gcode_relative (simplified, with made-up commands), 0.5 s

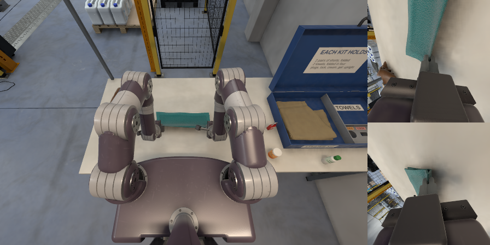R 413 -154 836, 58 6 -82, -82 2 -58, 4. L 419 149 836, 59 -6 -80, -81 -2 -59, 4. Base. Head 0 62. Camera 8 0 1663, 47 0 -88, 0 -100 0

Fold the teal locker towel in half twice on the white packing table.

T1 G91 G1 X-36.5 Y0.3 Z-10.4 A0.9 B-2.9 C0.1 S0.0
T2 G91 G1 X-36.1 Y-0.6 Z-11.4 A-0.5 B-2.8 C-0.1 S0.0
